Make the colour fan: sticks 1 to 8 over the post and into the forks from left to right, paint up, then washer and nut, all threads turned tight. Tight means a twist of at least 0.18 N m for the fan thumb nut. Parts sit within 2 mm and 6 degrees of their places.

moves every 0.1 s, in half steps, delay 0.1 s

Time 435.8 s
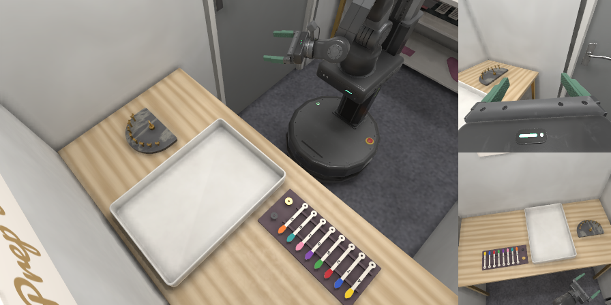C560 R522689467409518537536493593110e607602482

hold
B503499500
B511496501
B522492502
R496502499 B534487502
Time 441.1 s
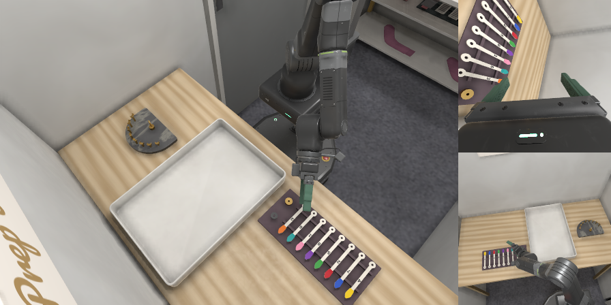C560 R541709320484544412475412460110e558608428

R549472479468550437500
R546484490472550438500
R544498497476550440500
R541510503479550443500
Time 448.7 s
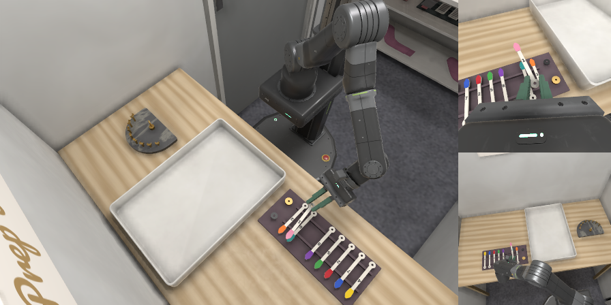C560 R542730332431564465452496587017e564618412

R412488558503474497500
R412494558503476497500
R412496558500476497500
R413498557500478497500
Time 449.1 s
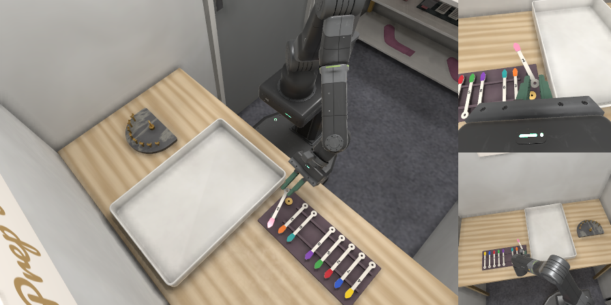C560 R523728344441565453435495576017e553610425

R412498558499480496500
R412498558499482496500
R412498558497486494500
R412498558499488493500
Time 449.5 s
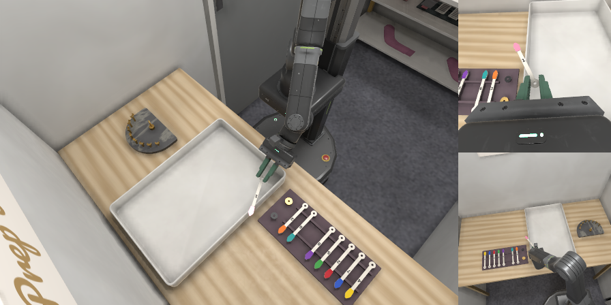C560 R504728357451567444424499565017e543606436

R410500559499490493500
R410498559497492494500
R412500558497492494500
R412500558496492496500
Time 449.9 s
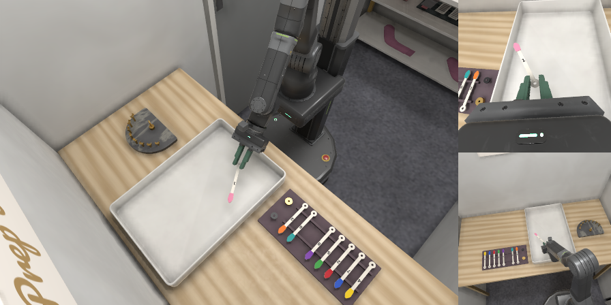C560 R485728369459568440420504559017e534605443

R410500557493492498500
R410498557492490497500
R412496558493486498500
R412498558494484497500
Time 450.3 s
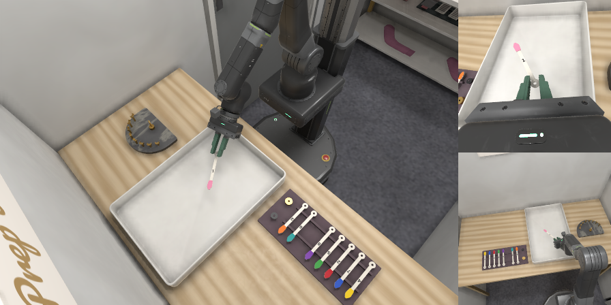C560 R466728381466566434415509553017e522607449

R412498555497482497500
R413500557499480499500
R413500557497478500500
R413500557496476501500
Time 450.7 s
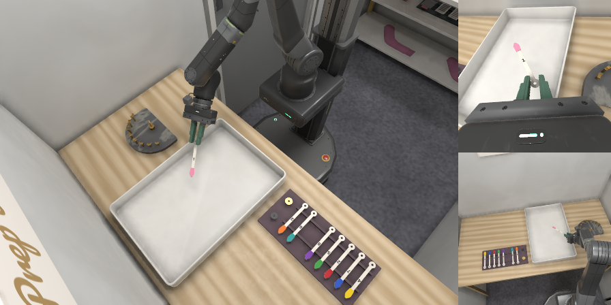C560 R447728394477565428409512539017e508611453

R415498555496474504500
R415498555497474506500
R415498555497472506500
R416498557498470507500
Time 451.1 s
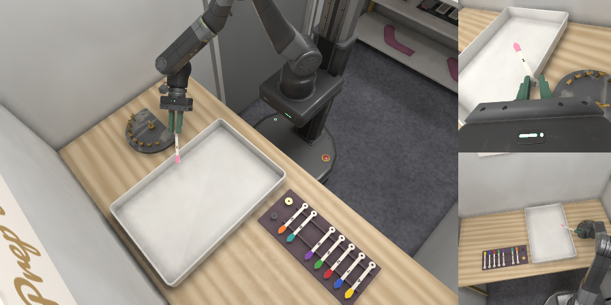C560 R428728406490563423403510520017e492620459

R415500558500470508500
R415504555501476510500
R420514553501486510500
R432522544501494510500
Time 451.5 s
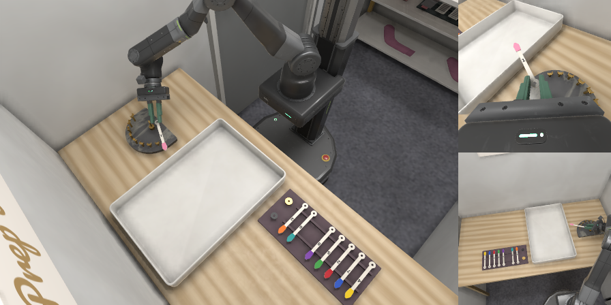C560 R409729418502563422400504500017e478632464

R457532530
R478536515
R493524504500502503500
R500506500
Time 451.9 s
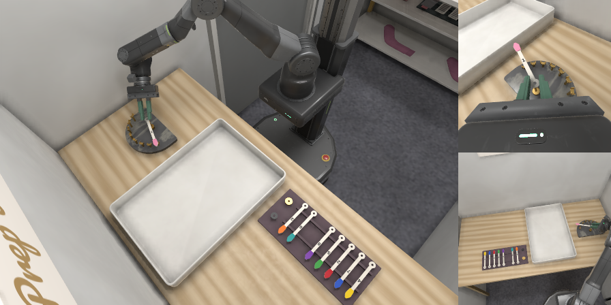C560 R400736424502563422400501499017e472638466

hold
hold
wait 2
R504498499
R506498497
